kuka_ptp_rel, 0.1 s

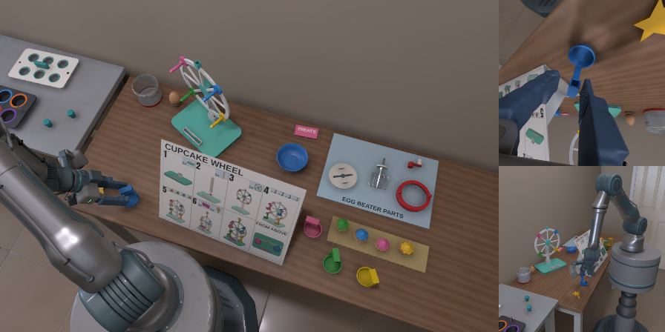R joints -66 45 126 124 -39 -14, 294 279 86, 39 -41 -82, 72 69 0, 38. Torso joints 248. Base. Camera 41 -287 1161, 39 19 -90, 37 -93 -3

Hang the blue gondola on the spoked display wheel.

PTP_REL {A1 0.03, A2 0.03, A3 0.02, A4 -0.09, A5 0.03, A6 0.07}
